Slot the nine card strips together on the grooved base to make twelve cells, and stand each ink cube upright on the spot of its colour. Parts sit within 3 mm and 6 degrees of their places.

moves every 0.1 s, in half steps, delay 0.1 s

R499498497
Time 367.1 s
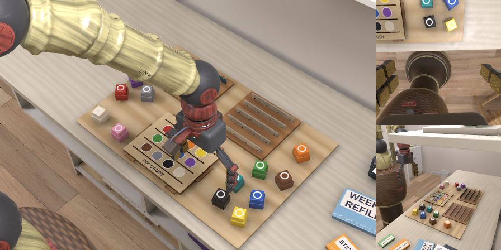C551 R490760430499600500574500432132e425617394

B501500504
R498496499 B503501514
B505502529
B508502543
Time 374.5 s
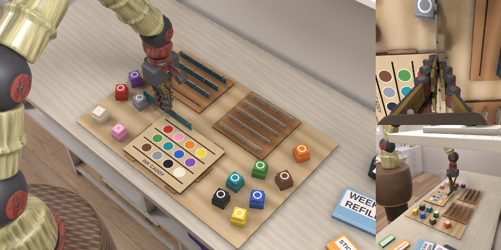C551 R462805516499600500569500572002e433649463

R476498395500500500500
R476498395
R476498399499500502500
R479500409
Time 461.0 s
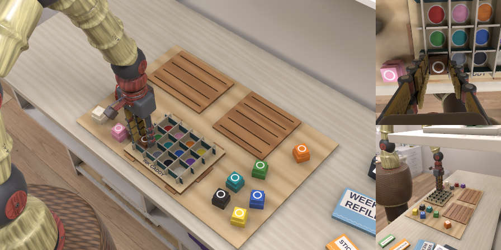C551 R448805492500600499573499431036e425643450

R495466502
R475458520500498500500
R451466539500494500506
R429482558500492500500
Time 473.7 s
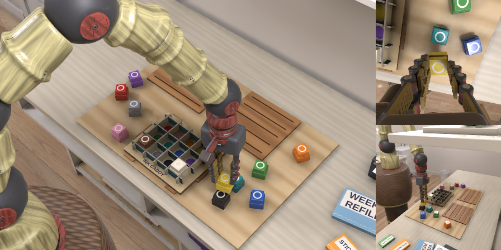C551 R499794454500600498588499453029e448639425

R451498601504526501500
R451500601504526501500
R454502594502524501500
R466506566502516501500
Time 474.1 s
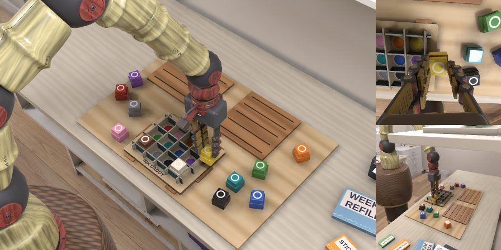C551 R490795475499600499578500437029e443641436

R482508536502508501500
R493508512
R497504501503502499500
R499498497
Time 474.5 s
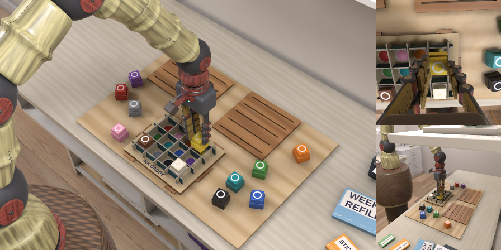C551 R485797485499600499572500431029e442643441

hold
R498496499
hold
R498498499
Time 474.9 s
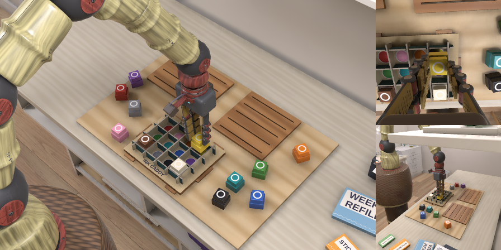C551 R485797485500600500572500431029e442643441

R500504500
R499510502
R500518500
R498524499500500500500
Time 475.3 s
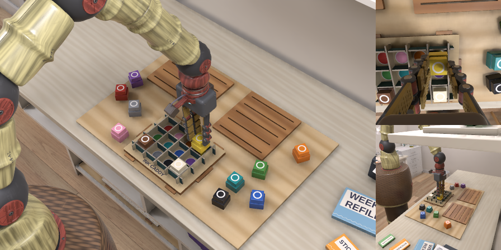C551 R485799485500600500572500431029e443644442

R497524497
R496518499
R498510499
R496506499500500500510
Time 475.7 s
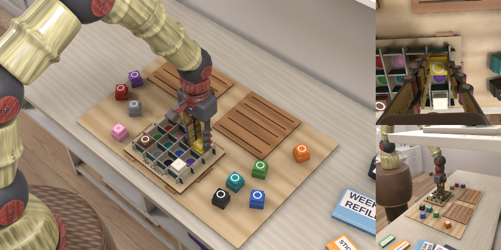C551 R486804486499600499572500431029e445647444

R499502497500500500507
R499500497
hold
hold
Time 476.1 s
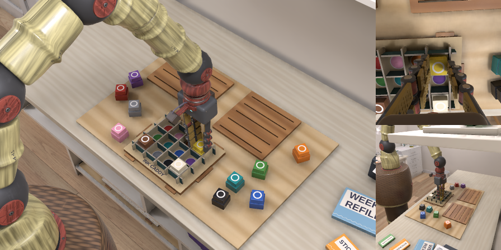C551 R486805485499600499572500431031e445648445

hold
hold
hold
R496480499
R501464498500498500500
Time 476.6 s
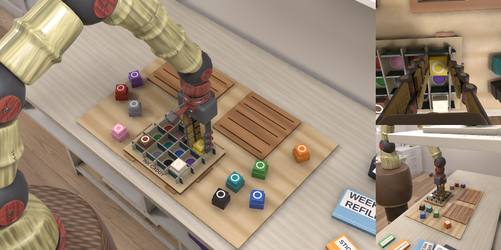C551 R486805485499600499572500431037e445648445

R519448496500490500500
R541444494500480500505
R575462494500466500500
R600490491500456500500
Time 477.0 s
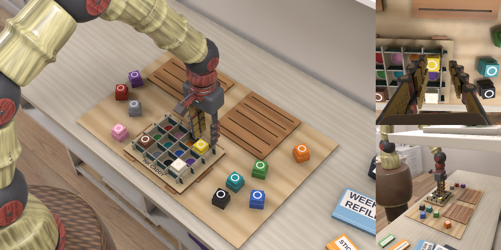C551 R492795485500600500579500439037e444644441

R611508489500450500500
R613508489500450500500
R609508488501448498500
R607506487501448496500
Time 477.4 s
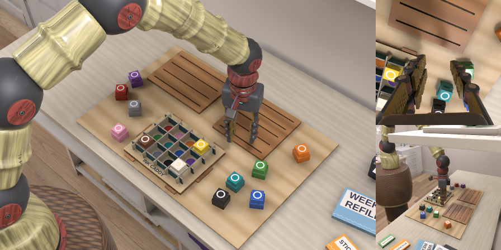C551 R515797483498600500595502470042e456650440

R607506487500450496500
R609506488499450497500
R606510491501450498500
R598510490501454498500
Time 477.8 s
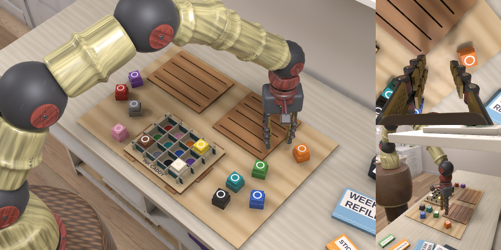C551 R539799481498600499600502507042e469661440

R567512491501468496500
R536512496501482496500
R507508498
R498500499
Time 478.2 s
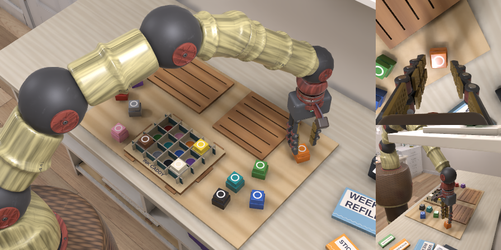C551 R552803480499600500596501528042e477670439

R496496499
hold
R499500497
R497512501500498500500
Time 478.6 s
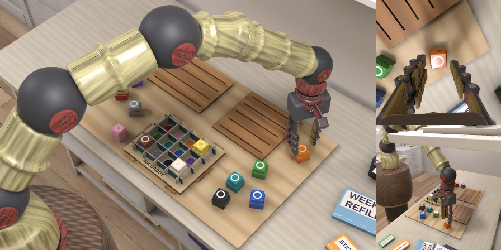C551 R552803480499600500596501528042e478670439

R496522505498496499500
R497522503
R497514501
R499506497
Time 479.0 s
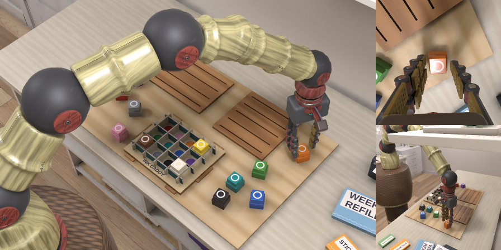C551 R552807481499600499596501529042e479674441

hold
hold
R496494499500500500482
R496496499
R498498499
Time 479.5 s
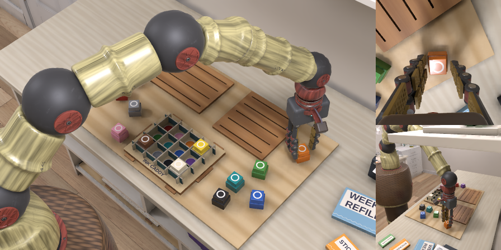C551 R552808481499600499596501529042e479674441

R498498499
hold
hold
hold
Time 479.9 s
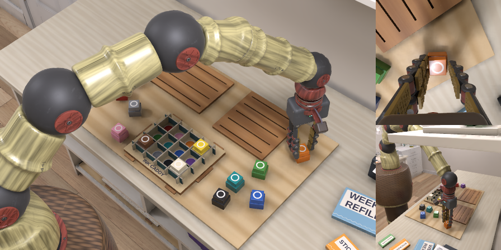C551 R552808481499600499596501529031e479675441

hold
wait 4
R497494497
hold
hold
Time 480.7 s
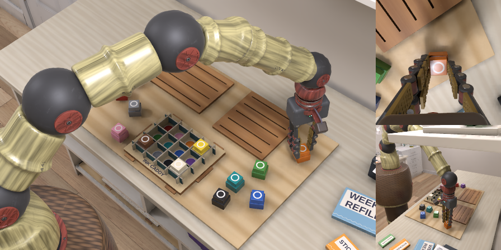C551 R552808481499600499596501529029e479674441

hold
hold
R496480499
R492462499
R473438503503496499500
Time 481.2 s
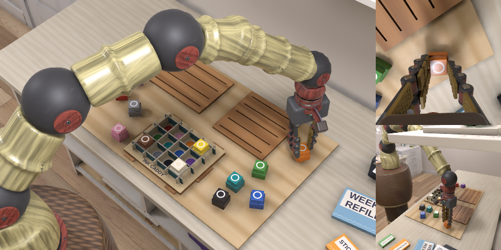C551 R552806481500600499596501529029e479674440

R448428506500490500500
R421436511500484500500
R400458516499480502500
R389480516499480502500
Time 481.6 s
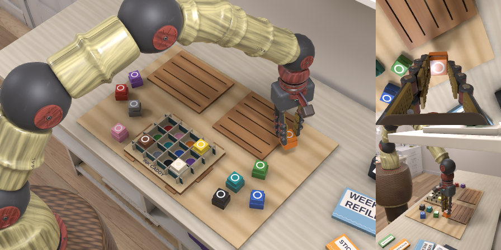C551 R539794482500600500593500537029e470661439

R389488518499478502500
R389494516499478502500
R389494516501478503500
R387494515501478503500
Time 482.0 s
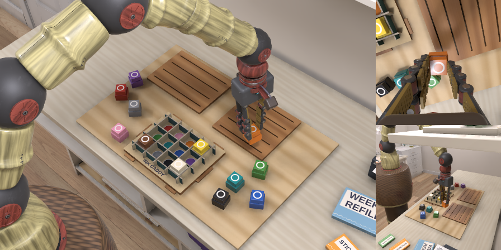C551 R516792486501600499586500551029e457650440

R387492517499478502500
R389492518500478500500
R389496518502478501500
R394504513501480503500
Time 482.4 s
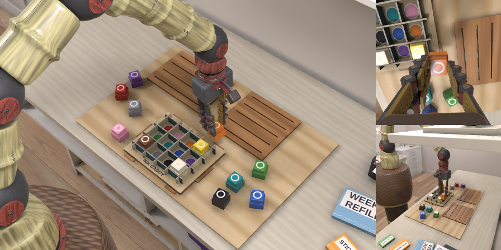C551 R493791490501600500576500565029e445643442

R408514512499482502500
R445522509
R480526503
R500518500501500503500
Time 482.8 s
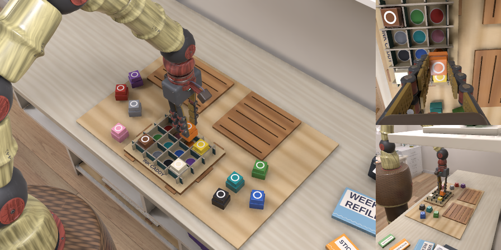C551 R477795493501600499569500572029e437642444

R501508496
hold
hold
hold
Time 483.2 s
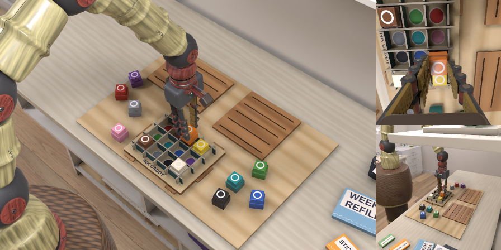C551 R478798492499600500569501572029e438643445

hold
hold
hold
R499498497
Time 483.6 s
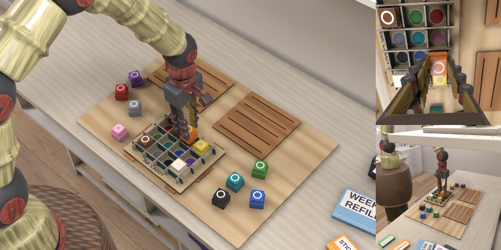C551 R478798492500600500569501572029e438643445

R501502498
R500508500
R500510500
R498508499
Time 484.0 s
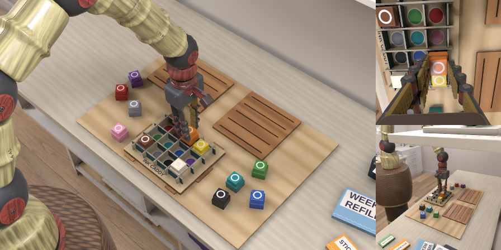C551 R478799493499600500569501572029e439644446

R496508499
R497508497
R497508497
R498508499
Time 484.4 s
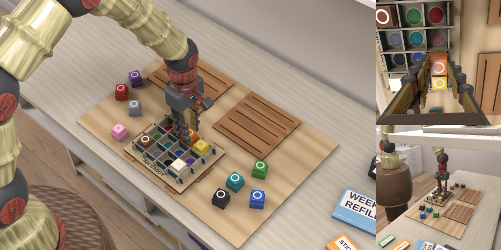C551 R478802492500600500569501572029e440646447

R498508499
R498508499
R499506497
R499506497
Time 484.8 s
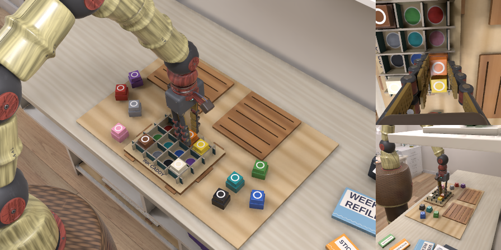C551 R478804493500600500569501572029e440647448

R498504499500500500510
R496502499500500500507
hold
hold
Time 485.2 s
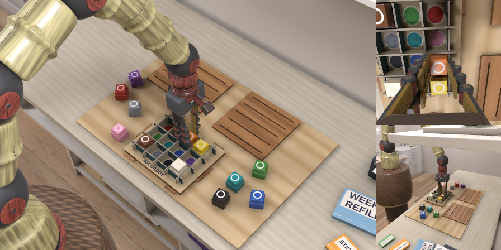C551 R478805493499600499569501572029e441648449

hold
hold
hold
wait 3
R498482499
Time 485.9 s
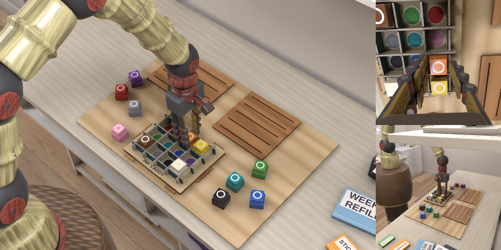C551 R478805493499600500569501572037e441648449

R500468496
R505452482501498498500
R512450462500496500505
R524466436500494500500
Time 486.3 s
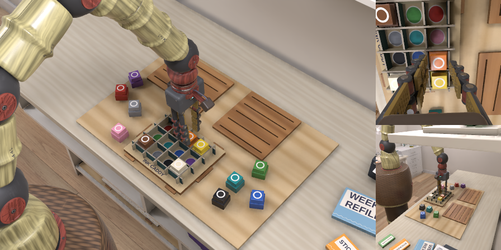C551 R479800491500600500569500572037e439645446

R536490415500492500500
R539506403498492499500
R541508402498492499500
R539510402498490499500
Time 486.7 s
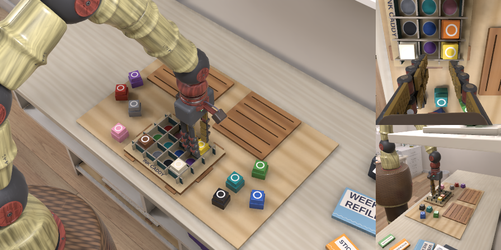C551 R486797475500600500565500576038e442641436

R539508403498490499500
R535510407498492499500
R534510417499492497500
R522514442
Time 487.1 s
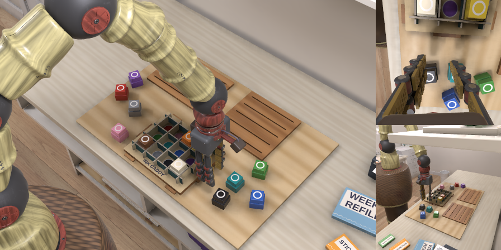C551 R494799456499600500560500580042e448641426

R509514469498498499500
R502510490
R501502498
hold
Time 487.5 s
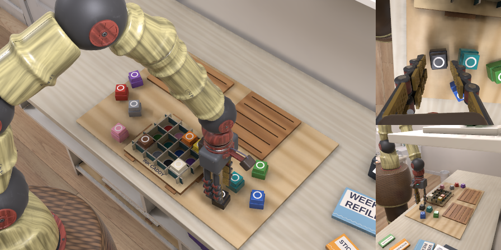C551 R497803448499600500558500581042e451642423

hold
R496508499500494500500
R496522500500490500500
R497524501
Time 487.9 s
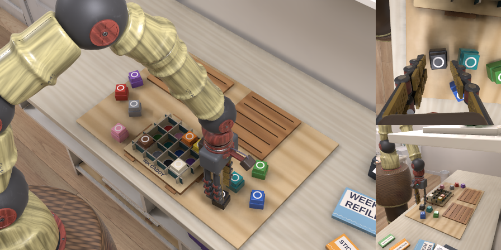C551 R497803448500600500557501582041e452643424

R498516499500498500483
R497508497
hold
hold
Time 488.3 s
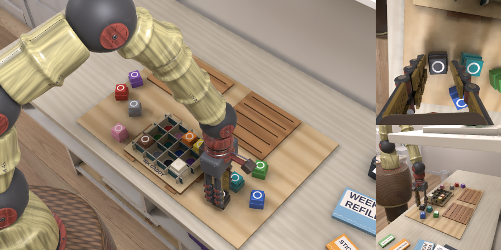C551 R497808448499600499554501584041e454646425

hold
R498498499
hold
R498498499500500500494
